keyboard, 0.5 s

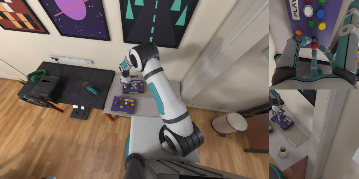R -75 883 548, 0 100 -1, -74 0 -67, 33, tips 0 -25 147, 109 -35 133, 14 20 147, -14 20 147, -112 -37 129. Camera 970, 0 87 48, 100 0 0

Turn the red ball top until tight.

> q55 x11 thumb 0 6 0 middle -3 -5 0 ring 3 -5 0
